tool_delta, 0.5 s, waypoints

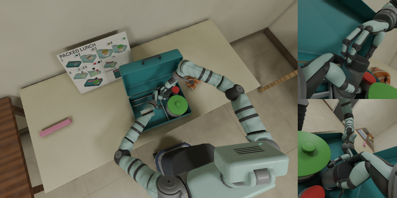R 165 926 379, 0 100 0, -86 0 -51, 53, tips 12 9 104, 18 75 107, 4 74 106. L 155 975 379, 85 38 37, 36 10 -93, 70, tips 13 2 104, 18 -80 106, 4 -80 106. Base. Camera 1823, 5 95 32, 100 -5 0

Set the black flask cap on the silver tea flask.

R500500501500500500485t502531493i499486500m500481496 L499499499500500499499t500500500i500500500m499498499 B500499500
